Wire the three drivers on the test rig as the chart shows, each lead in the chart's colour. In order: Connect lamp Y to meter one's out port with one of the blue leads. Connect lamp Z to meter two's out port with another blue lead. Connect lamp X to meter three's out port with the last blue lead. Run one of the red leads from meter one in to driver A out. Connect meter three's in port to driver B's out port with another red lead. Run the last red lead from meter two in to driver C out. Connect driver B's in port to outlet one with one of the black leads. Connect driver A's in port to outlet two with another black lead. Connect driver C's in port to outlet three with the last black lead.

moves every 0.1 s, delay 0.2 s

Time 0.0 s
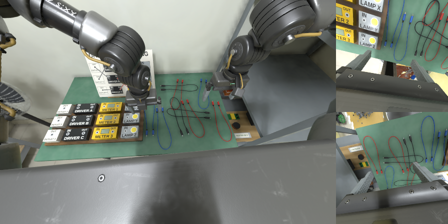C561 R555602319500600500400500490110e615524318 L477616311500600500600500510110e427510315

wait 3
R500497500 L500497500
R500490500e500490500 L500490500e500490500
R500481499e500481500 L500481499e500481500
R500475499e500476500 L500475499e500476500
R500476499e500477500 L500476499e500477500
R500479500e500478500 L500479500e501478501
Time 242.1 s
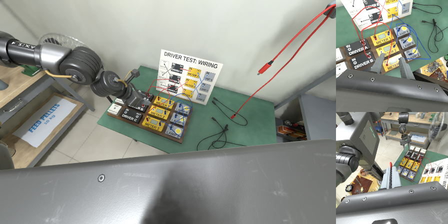C561 R581525316422558477470497595003e645505268 L475619329545584530555501417041e387534308

hold
hold
hold
hold
hold
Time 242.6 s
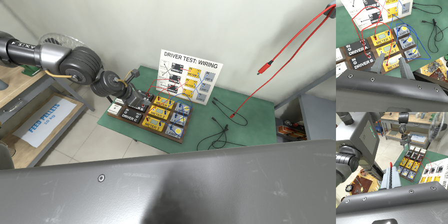C561 R581525316422558477470497595003e645505268 L475619329545584530555501417041e387534308

hold
hold
hold
hold
hold
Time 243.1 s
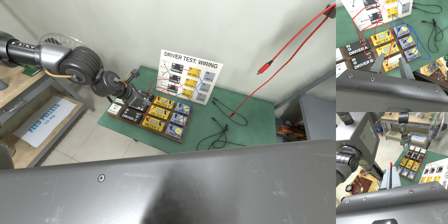C561 R581525316422558477470497595003e645505268 L475619329545584530555501417041e387534308

hold
hold
hold
hold
hold
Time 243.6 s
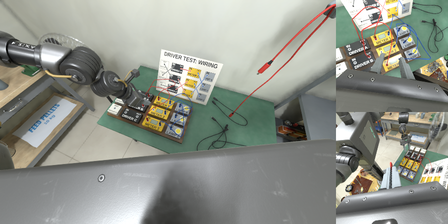C561 R581525316422558477470497595003e645505268 L475619329545584530555501417041e387534308

hold
hold
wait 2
R497500500500499499500
R494500501501499498500
R488501503502499496500
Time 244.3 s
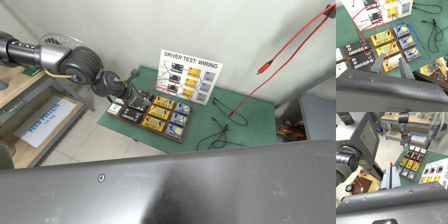C561 R581525316422558477470497595003e645505268 L475619329545584530555501417041e387534308

R483501504502499494500
R477501506502500491500
R470501508502502489500
R463502510502504487500
R457502512503505486500
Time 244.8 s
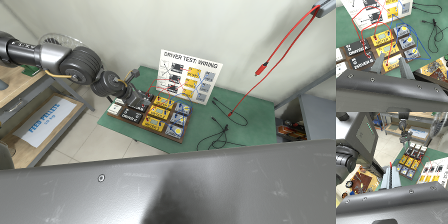C561 R575526317426564477468498595003e642502272 L475619329545584530555501417041e387534308

R450502514503508485500
R444502515503510485500
R438501517502514486500e456472525
R434501518502516488500e449471525
R431500519502520490500
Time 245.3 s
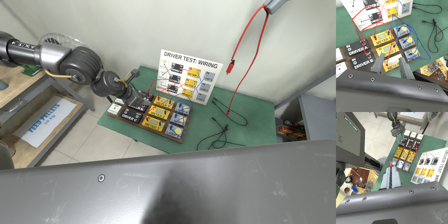C561 R551527324445582487478501598003e629493283 L475619329545584530555501417041e387534308

R430500519502522493500
R434500518502523497500
R438500517502523499500
R446499516502522501500
R452499514502520503500
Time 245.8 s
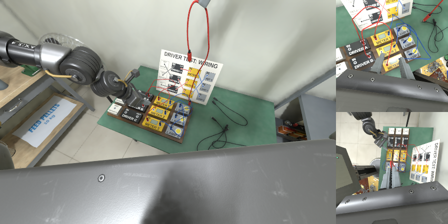C561 R521528332457590502507501600003e602481296 L475619329545584530555501417041e387534308

R458498512503518504500
R465499510502515504500
R472498508502512504500
R478499507501510504500
R486499504501507503500
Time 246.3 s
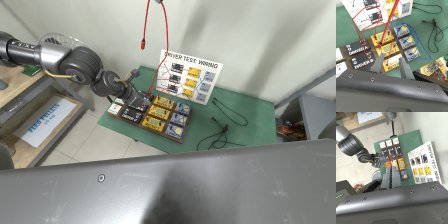C561 R493528340459589521542499591003e581478301 L475619329545584530555501417041e387534308

R492500502500504502500
hold
hold
hold
hold
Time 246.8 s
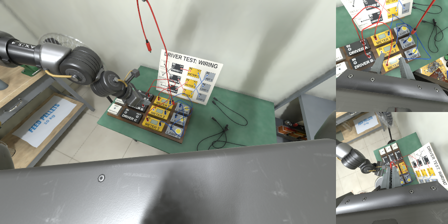C561 R486528342458587526552500585003e575478303 L475619329545584530555501417041e387534308

hold
R501499499
hold
hold
hold
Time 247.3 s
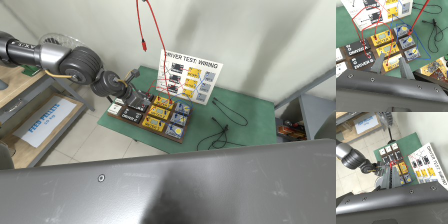C561 R486527342458587526552500585003e575478303 L475619329545584530555501417041e387534308

hold
hold
hold
hold
hold
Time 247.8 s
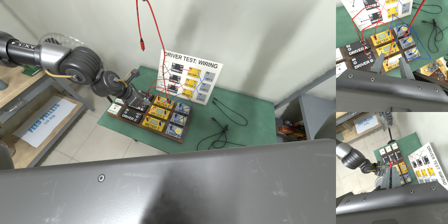C561 R486527342458587526552500585003e575478303 L475619329545584530555501417041e387534308

hold
hold
hold
hold
hold
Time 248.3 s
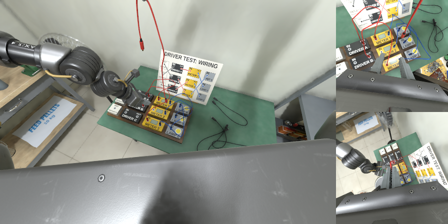C561 R486527342458587526552500585003e575478303 L475619329545584530555501417041e387534308

hold
hold
hold
hold
hold
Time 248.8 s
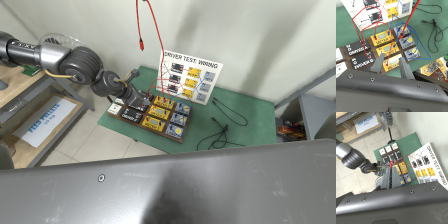C561 R486527342458587526552500585003e575478303 L475619329545584530555501417041e387534308

hold
hold
hold
hold
hold
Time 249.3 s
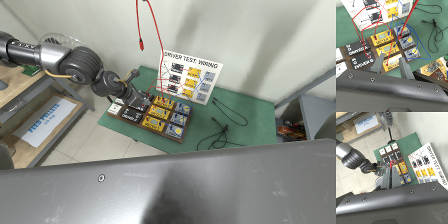C561 R486527342458587526552500585003e575478303 L475619329545584530555501417041e387534308

hold
hold
hold
hold
hold
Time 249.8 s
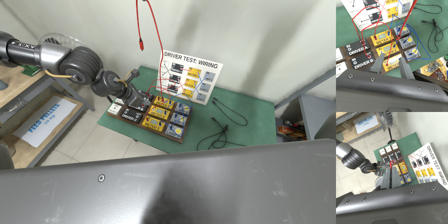C561 R486527342458587526552500585003e575478303 L475619329545584530555501417041e387534308

hold
hold
hold
hold
hold
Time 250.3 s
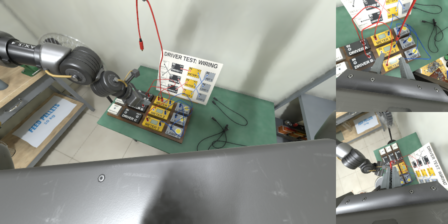C561 R486527342458587526552500585003e575478303 L475619329545584530555501417041e387534308

hold
hold
hold
hold
hold
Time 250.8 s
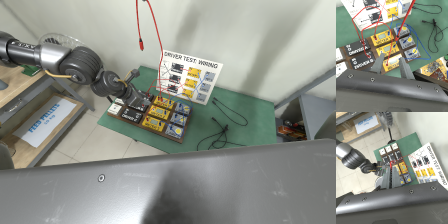C561 R486527342458587526552500585003e575478303 L475619329545584530555501417041e387534308

L503503501
L507506502
L512512504
L516516506500500499500e517511511
L519520507e518515512
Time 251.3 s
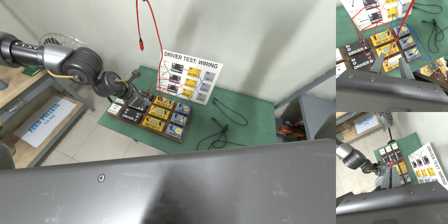C561 R486527342458587526552500585003e575478303 L476620330545584530555501417041e388535309

L519519507
L515515505
L509509503
L504504501500500500500
hold
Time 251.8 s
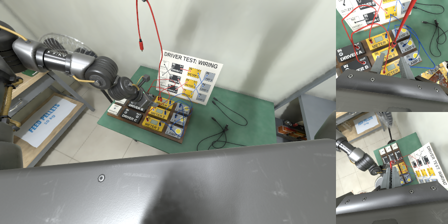C561 R486528342458587526552500585003e575478303 L484629333545584530555500417041e396542314

hold
hold
hold
L501500501
L502501502500500500497
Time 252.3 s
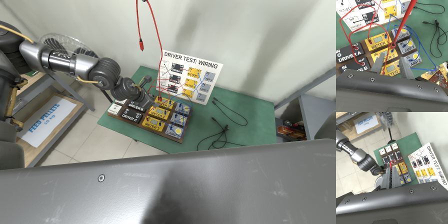C561 R486528342458587526552500585003e575478303 L485630333546584530555500417041e397543315

L503501503
L505501504500499500495
L507501506
L510502507500500500496
L512501507
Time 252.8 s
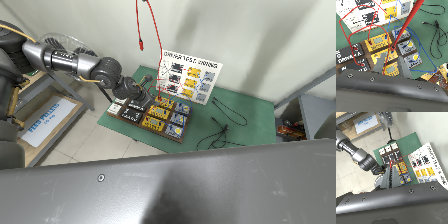C561 R486528342458587526552500585003e575478303 L486630335545584530556500417034e399543315

L513501507
L511500506
L508501504
L504500502
hold
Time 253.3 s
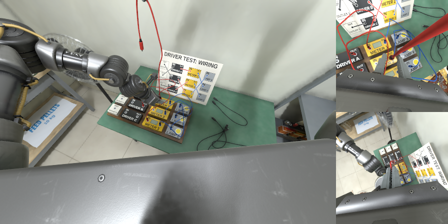C561 R486528342458587526552500585003e575478303 L491631338545584530555500417030e404545317

hold
L500499500500500500470
hold
hold
L501500499
hold
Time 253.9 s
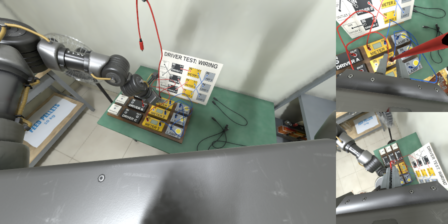C561 R486528342458587526552500585003e575478303 L492631339545584530555500417017e405545318

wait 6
L500499499
hold
hold
L501500499
hold
R502504500499501499500 L498502500
R503512500497503498500e496501501 L494506503
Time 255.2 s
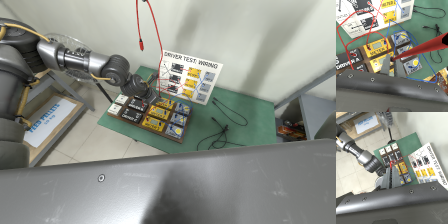C561 R486528342458587526552500585003e575478303 L492631339545584530555500417012e405545318

R505527502494505495500 L486514507500501501500
R507544504490508491500 L477524511500502502500e485514495
R509556506487511489500e486509510 L472532513499502501500e482520493
R510563507486513488500e476521522 L472538514499503501500e482525492
R511563506487514487500 L477539510500503500500e485527492
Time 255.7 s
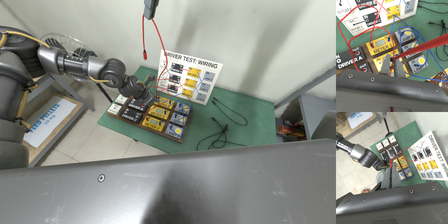C561 R488537343465591521558503582003e571480306 L487636342545585529554501416012e400548317

R511563505489514487500 L485536507
R513561505491513488500 L491531504501501500500
R513559504492512489500 L497525500
R511549503494511491500 L500518498
R507536501497508493500 L501512498
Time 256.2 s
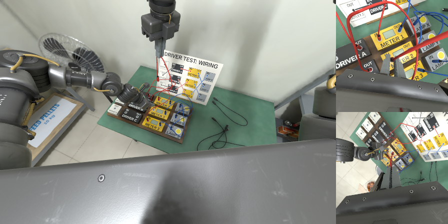C561 R494572346491599504577504563003e559492316 L477656346545585527551500414012e395561313

R504519500499504496500 L500507499
R502507499
hold
R501499498500500500500
hold
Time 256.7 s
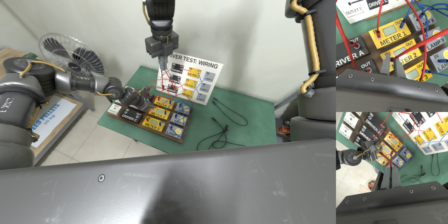C561 R496586347500600500583500555003e553501321 L477661346545585527551500414012e396566312

R501500499
hold
hold
L501503499
L501507499
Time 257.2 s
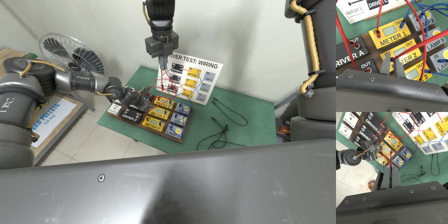C561 R496586347500600500583500555003e552502321 L477661346545585527551501414012e396566312

L501510498
L501509498
L501507499
L501505500e504501502
L501506499
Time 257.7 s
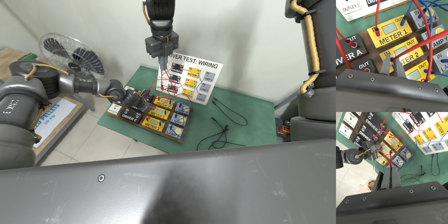C561 R496586347500600500583500555003e552501321 L477665346545585527551501414012e396569312

L501506499
L500506499
L500505498
L500506498
L500507498
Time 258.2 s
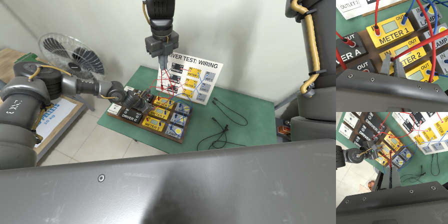C561 R496585347500600500583500555003e552501321 L477667346545585528551501414012e397570312

L500508498
L499509498
L499510498
L499511498
hold
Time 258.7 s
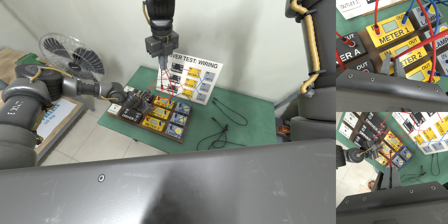C561 R496585347500600500583500555003e552501322 L477668347546584528551501414012e397571313

hold
hold
L500504498
L500501499
L500499499
L500498499
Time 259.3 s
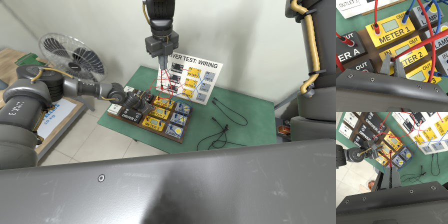C561 R496585347500600500583500555003e552501322 L477669347546584528551501414012e397572312

hold
hold
hold
hold
hold
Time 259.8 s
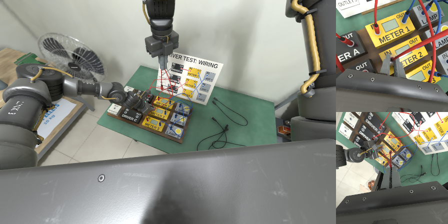C561 R496585347500600500583500555003e552501321 L477669346545585527551500414012e397571312

hold
L500498499500500500510
L500498499500500500508
hold
hold
L500500499500500500510
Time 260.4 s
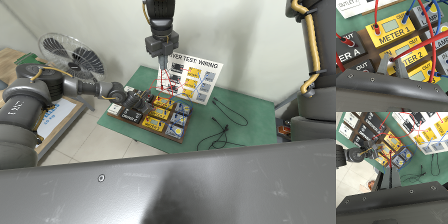C561 R496585347500600500583500555003e552501321 L477668346546585527551500414021e397571312

L501501499
L500499499500500500518
L499495498
L496486497
L494477495
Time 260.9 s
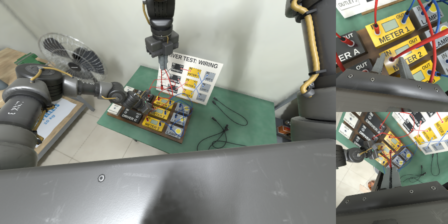C561 R496585347500600500583500555003e552501321 L477668346546585527551500414038e397571312

L492468493e486474498
L491462493500501500500e486468498
L495457495500505500503
L503455499499510500500
L513451504499514499500
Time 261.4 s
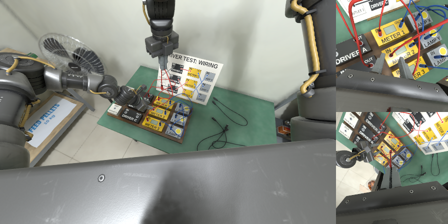C561 R496586347500600500583500555003e553501321 L473654344546585527550501413038e392561311

L519450508499516499500e511463506
L521450509500517499500e514461506
L521451509500516500500
L517459507500513500500
L513470504501509500500
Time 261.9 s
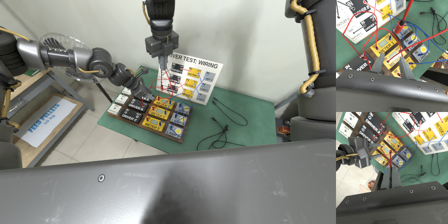C561 R496586347500600500583500555003e552501321 L480629347552584514527499404041e393543312

L507482501501506500500
hold
hold
hold
L501500500
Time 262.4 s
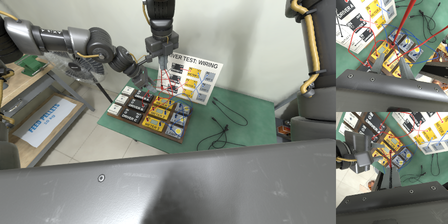C561 R496586347500600500583500555003e552501321 L484619349553584508515500401041e398534314

hold
hold
hold
L502501500
L503502501500500499497
L506504502
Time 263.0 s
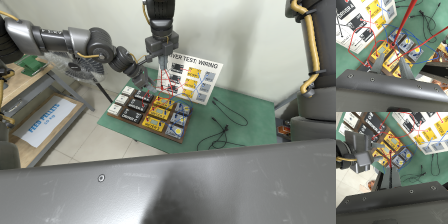C561 R496586347500600500583500555003e552501321 L484619349553584508515500401041e398534313

L508505503500500500497
L511504503500500500500
L514503503500500500496
L515501502
L515501501
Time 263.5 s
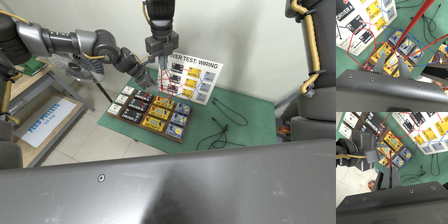C561 R496586347500600500583500555003e552501321 L488621351554584508515500401031e401536315

L513500500
L509500500e509498503
L505500499
L502500499
hold
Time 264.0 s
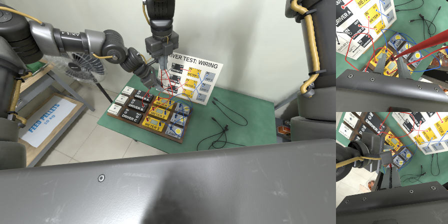C561 R496586347500600500583500555003e552502321 L494621352554584508515500401031e406537317

L500499499500499500470
hold
hold
hold
hold
hold
